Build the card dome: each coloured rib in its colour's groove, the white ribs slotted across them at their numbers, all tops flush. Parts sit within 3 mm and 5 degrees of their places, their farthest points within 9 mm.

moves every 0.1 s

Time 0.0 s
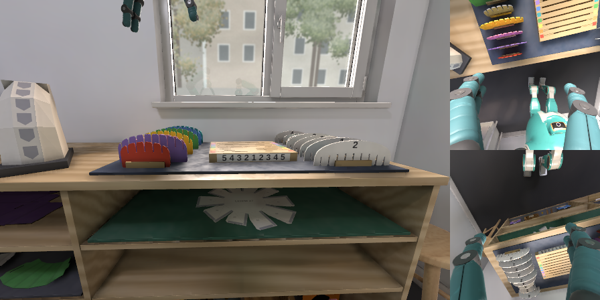C512 R553458296500600499402501521126t500425646i512574647m488574647e611419254 L463444345501600500598499479126t500575645i512426647m488426647e415413295 E512512

hold
R500497500e501505506 L500497500e499503504
R500489499e502510514 L500489499e499505509
R500481499501500500500e501508517 L500480499501500500500e500502511
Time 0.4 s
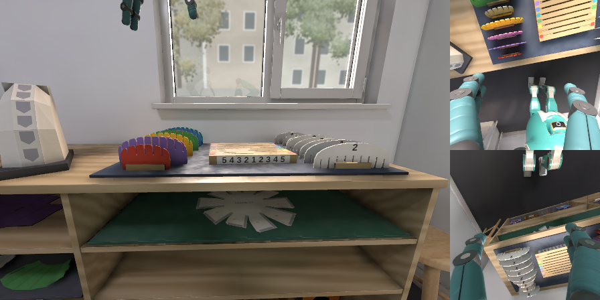C512 R553458296500600500402500521126t500425646i512574647m488574647e612423257 L463443344501600500598499479126t500575645i512426647m488426647e415416297 E512512

R500475499e498504517 L500474499e503494508
R500473499e495500516 L500472499e505485503
R500476500e495496512 L501476499e504481499
R500480501e496491506 L501481500e502480498
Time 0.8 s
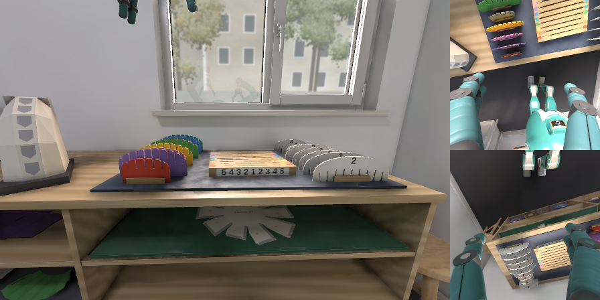C512 R552456294500600500402500521126t500425646i512574647m488574647e610433262 L463441343501600501598500479126t500575645i512426647m488426647e416420297 E512512

R500485501e498486501 L500486502e500481497
R500493501499500500500e500488498 L500494502499500500500e500486499
R501501502 L501501502
hold
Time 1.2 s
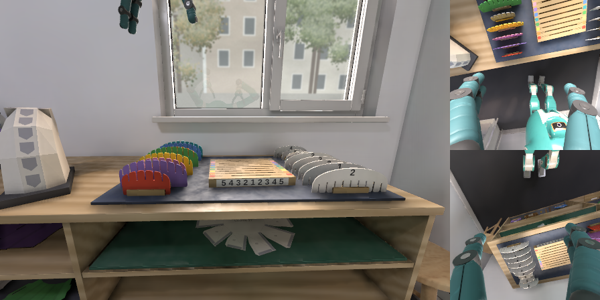C512 R552461294500600499402500521126t500425646i512574647m488574647e610436261 L463446343500600499598500479126t500575645i512426647m488426647e416421296 E512512

R500500500
hold
L499499499
B503499501
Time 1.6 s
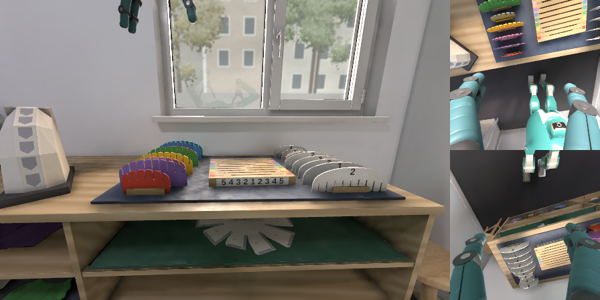C512 R552460294500600499402500521126t500425646i512574647m488574647e610436261 L463446343501600500598499479126t500575645i512426647m488426647e416421296 E512512

B511497506
B523493512
B536489517
B546487522
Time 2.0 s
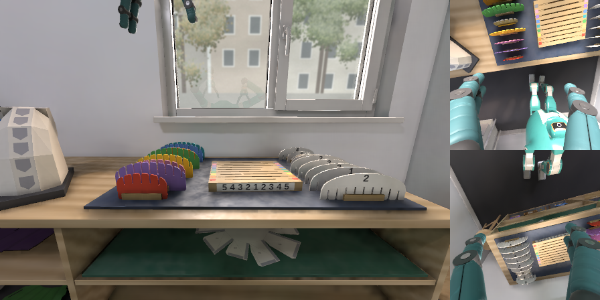C512 R552460294500600500402500521126t500425646i512574647m488574647e609436258 L463446343501600500598499479126t500575645i512426647m488426647e416422295 E512512

B554485527
B559484529
B562483531
B560483530
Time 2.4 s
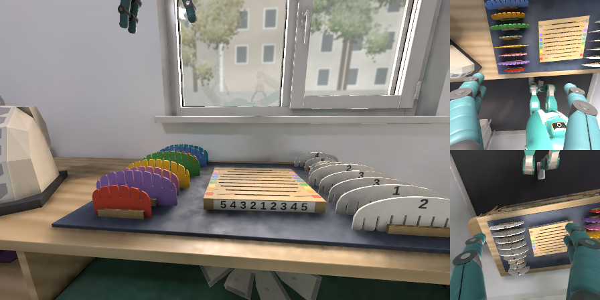C512 R552460294500600499402500521126t500425646i512574647m488574647e608435256 L463446343501600500598499479126t500575645i512426647m488426647e415421294 E512512

B557484529
B552485526
B545487522
B534490517
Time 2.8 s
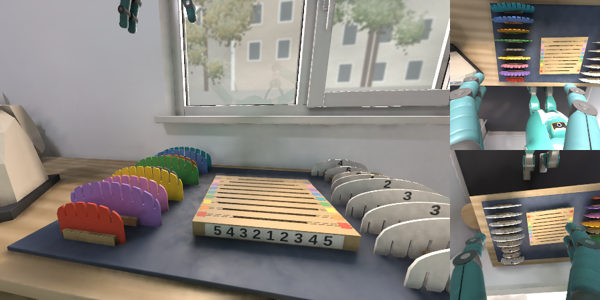C512 R552460294500600499402500521126t500425646i512574647m488574647e609435261 L463446343501600500598499479126t500575645i512426647m488426647e416421296 E512512

B522494511
B510497505
hold
hold
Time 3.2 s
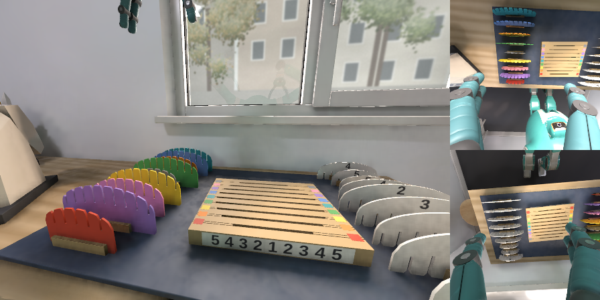C512 R552460294500600499402500521126t500425646i512574647m488574647e610435261 L463446343501600500598499479126t500575645i512426647m488426647e416421296 E512512

hold
hold
hold
hold
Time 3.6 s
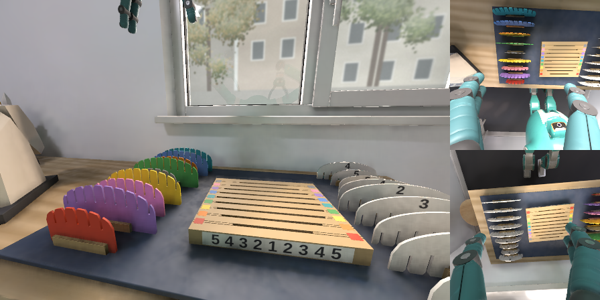C512 R552460294500600499402500521126t500425646i512574647m488574647e610435261 L463446343501600500598499479126t500575645i512426647m488426647e416421296 E512512

hold
R508506497t500506500i500494500m500494500e508499491 L497510494500501500500t500493500i500507500m500507500e489501496
R516511495500502500500t500512500i500488500m500488500e515497481 L493520488500504500500t500488500i500512500m500512500e478502492
R517512494500509500500t500511500i500489500m500489500e516493476 L491526484500510500500t500489500i500512500m500512500e474506492
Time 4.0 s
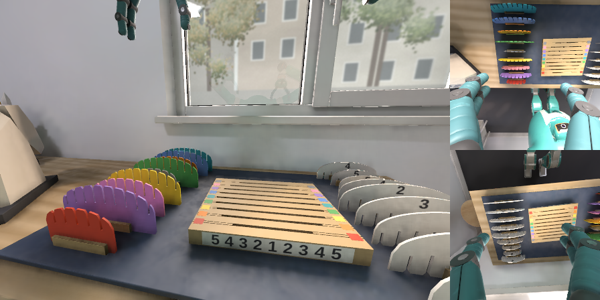C512 R557463293500600499403501524114t500434646i512565647m488565647e613435257 L461451339500600500597500475114t500566646i512435647m488435647e411422294 E512512

R514510495501516500500t500509499i500490499m500490499e513488475 L491527483500515500500t500491500i500511500m500511500
R513509496501518501500t500507500i500489500m500489500e512491477 L490528484500518500500t500493500i500511500m500511500
R514509496501519501500t500506500i500489500m500489500e511497481 L490527484501519500500t500494500i500511500m500511500
R514510496500519501500t500506500i500488500m500488500e511502484 L491528484501519501500t500494500i500511500m500511500
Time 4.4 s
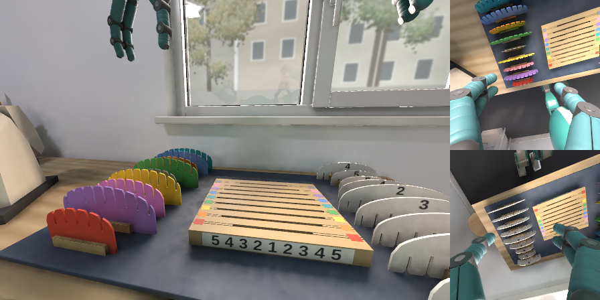C512 R563468291500600501413499549093t500442646i512552647m488552647e618432247 L457464332500600502587501450092t500558646i512448647m488448647e400427291 E512512

R514510496500519501500t500506500i500489500m500489500 L491528483500519501500t500494500i500511500m500511500
R514510496501519500500t500507500i500489500m500489500 L491527483500519500500t500493500i500511500m500511500
R514509495501519500500t500508500i500488500m500488500 L490527484500519500500t500492500i500511500m500511500
R513509496501518501500t500509500i500488500m500488500 L491527484500519500500t500491500i500512500m500512500
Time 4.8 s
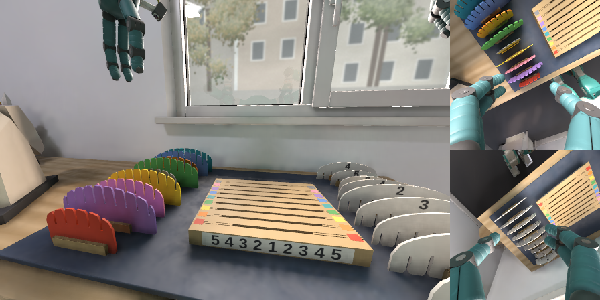C512 R569472289499600502430498572071t500451646i512539647m488539647e623434241 L453476325499600503569502427071t500549646i512461647m488461647e392432287 E512512

R514510496501518501500t500509500i500488500m500488500 L491527483500518500500t500491500i500512500m500512500
R514510496500519500500t500509500i500488500m500488500 L491527483500518500500t500491500i500512500m500512500
R513509496500519500500t500509500i500488500m500488500 L491527484500519500500t500491500i500513500m500513500
R513509496501519500500t500511500i500488500m500488500 L490528484501519500500t500489500i500512500m500512500
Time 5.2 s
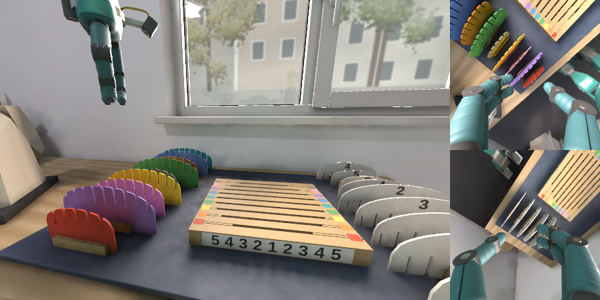C512 R574476287500600503453497588046t500461646i512525647m488525647e626436235 L449488318500600504546503411046t500538646i512475647m488475647e385437283 E512512

R514509495501518501500t500512500i500494500m500494500 L490527483501519500500t500488500i500506500m500506500
R514509495500518501500t500512500i500495500m500495500 L491527483501518501500t500487499i500505499m500505499
R514510496500519501500t500513500 L492527483500518501500t500487499
R514510496501519500500t500504499i500496499m500496499 L491527484500519500500t500496499i500505499m500505499
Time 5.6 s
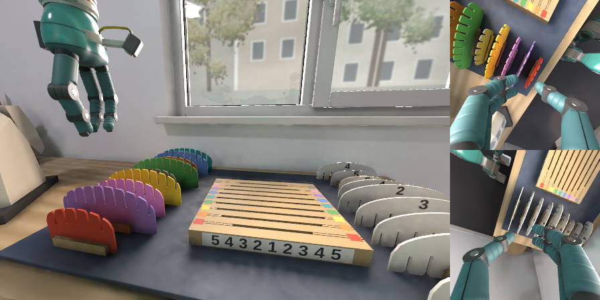C512 R581480285500600504480496598026t500476646i512519647m488519647e629437229 L445500311500600505519505402025t500524645i512481646m488481646e379440278 E512512

R514509496501518500500t500512495i500489496m500489496 L490527484500519500500t500489496i500511497m500511497
R513509495501518500500t500503499i500498499m500498499 L491529484501519500500t500498500i500500501m500500501
R513509496501519501500t500510497i500494498m500494498 L493530486501518500500t500490497i500505498m500505498
R513509496501519501500t500498502i500505502m500505502 L495531490500516500500t500501502i500495501m500495501
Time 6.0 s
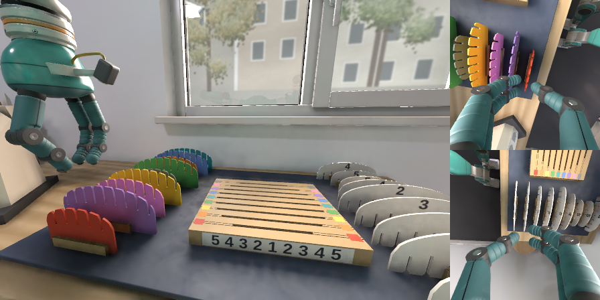C512 R587484283500600506508494600012t500484643i512513645m488513645e631439222 L442512305501600506492506401013t500517643i512486645m488486645e374443272 E512512

R512509496500517500500t500501500i500500501m500500501 L497532494500514500500i500496501m500496501
R507505498500510500500t500497503i500505502m500505502 L498530497500509500500t500503502
R503502500 L499526499
Rt500499501 L500514500
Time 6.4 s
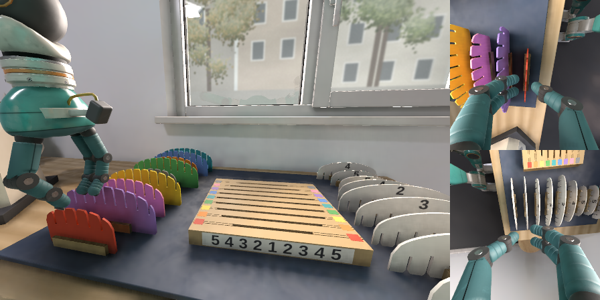C512 R589486282501600506520494598019t500481646i512517647m488517647e632440219 L441524304501600506481506402020t500519645i512482647m488482647e374447273 E512512

hold
hold
hold
L500508500501499500500t500496500i500504500m500504500
L499515501t500495500i500505500m500505500
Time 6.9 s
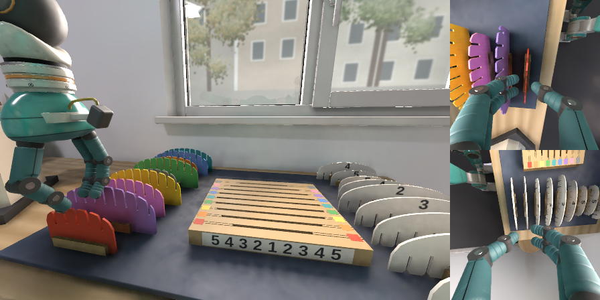C512 R589486282501600506520494598019t500481645i512518647m488518647e632440219 L441526304501600507482507402019t500518645i512482647m488482647e374447274 E512512

L499515500i500505500m500505500
L500510500t500495500i500505500m500505500
L500506500t500495500i500505500m500505500
L500504500i500505500m500505500
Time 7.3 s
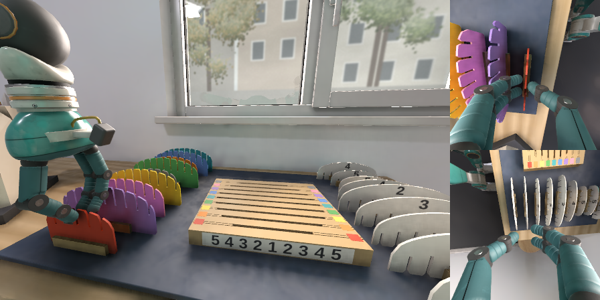C512 R589486282501600506520494598019t500481645i512518647m488518647e632440219 L441531304501600507482507402006t500512645i512489647m488489647e374449275 E512512

Lt500495500i500505500m500505500
Lt500495500i500506500m500506500
Lt500499500i500502500m500502500
Lt500497498i500503498m500503498
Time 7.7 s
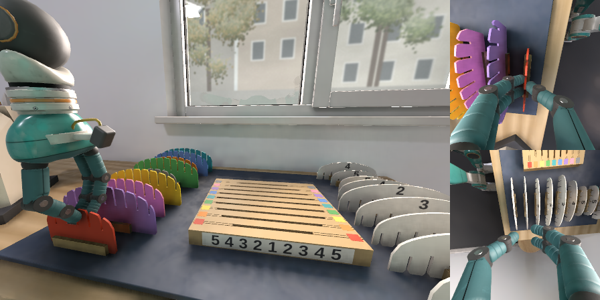C512 R589486282501600506520494598019t500481645i512518647m488518647e632440219 L441531304501600507482507402000t500509646i512492648m488492648e374449275 E512512

L500498500t500494496i500505497m500505497
L500490500t500491496i500506497m500506497
L500480500
L500466500
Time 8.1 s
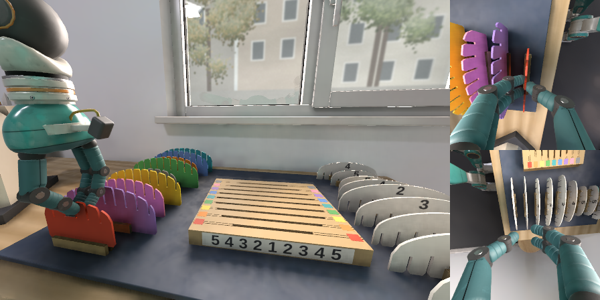C512 R589486282501600506520494598019t500481645i512518647m488518647e632440219 L441527304501600507482507402000t500508645i512493646m488493646e374448274 E512512

L502455501m500506497
L511452501500500501500e505485501
L522457501
L537469501
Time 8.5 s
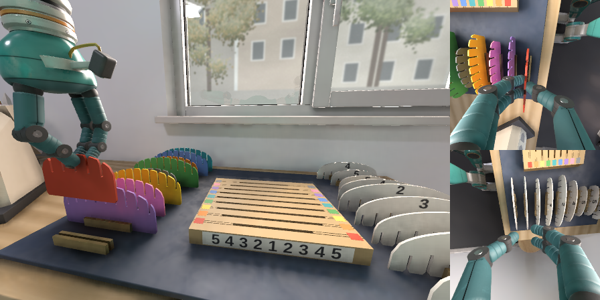C512 R589486283501600506520494598019t500481645i512518647m488518647e632440219 L446507304501600507482507402000t500508645i512493646m488493646e376442275 E512512

L547484501
R500500500 L552495501500499500500
L553499502501499500500e547496541
L553501501e550495536
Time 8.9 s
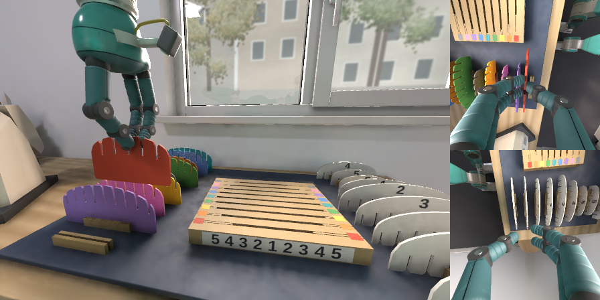C512 R589486282501600506520494598019t500481645i512518647m488518647e632440219 L467503305500600507482507402000t500508645i512493646m488493646e394440293 E512512

L553502501e550497531
L553501501500499499500e554498526
L552501502e553499521
L553500502501499500500e554499517
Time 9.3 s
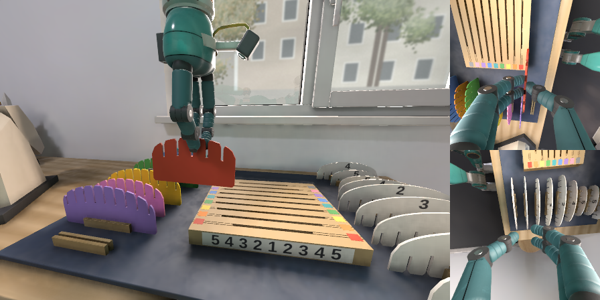C512 R589486282501600506520494598019t500481645i512518647m488518647e632440219 L491504305500600507483507402000t500508645i512493646m488493646e417439305 E512512

L553502501e554501513
L552505500e552503509
L549510501e550504505
L536525501
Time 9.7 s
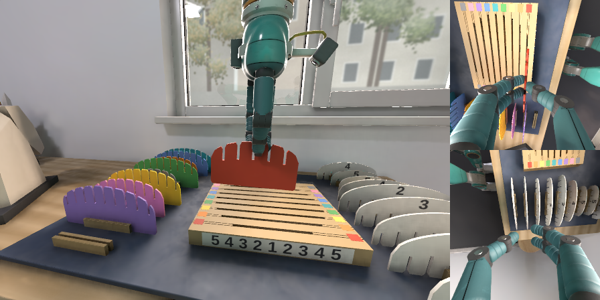C512 R589486282501600506520494598019t500481645i512518647m488518647e632440219 L513506306500600507484507402000t500508645i512493646m488493646e440440309 E512512

L520537501501499499500
L508536500
L502527500
L500514500
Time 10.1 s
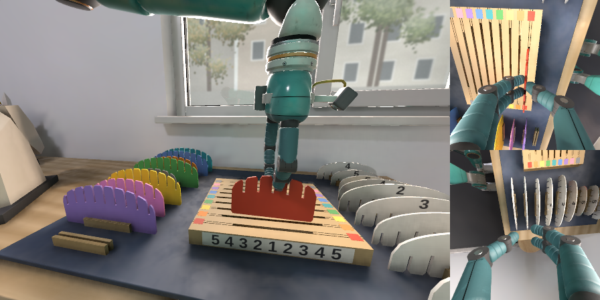C512 R589486282501600506520494598019t500481645i512518647m488518647e632440219 L519520306500600508485508401000t500508645i512493646m488493646e447447311 E512512

hold
hold
L499500500
hold
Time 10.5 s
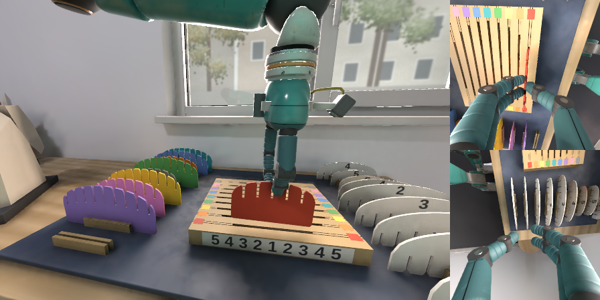C512 R589486282501600506520494598019t500481645i512518647m488518647e632440219 L519521306500600508485508401000t500508645i512493646m488493646e446448311 E512512

L501501500500500501500
L503502500
L503504500500500501500
L501505500
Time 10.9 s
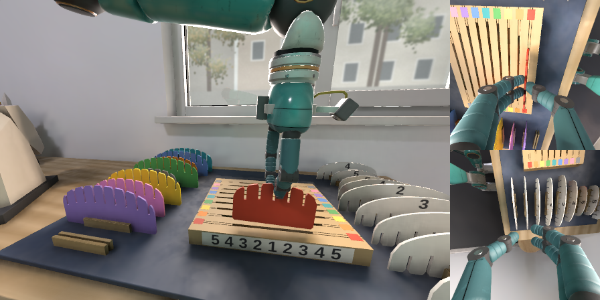C512 R589486282501600506520494598019t500481645i512518647m488518647e632440219 L520522306499600508485508401000t500508645i512493646m488493646e448449311 E512512

L500506500
L500506500
L500506500
L501504500
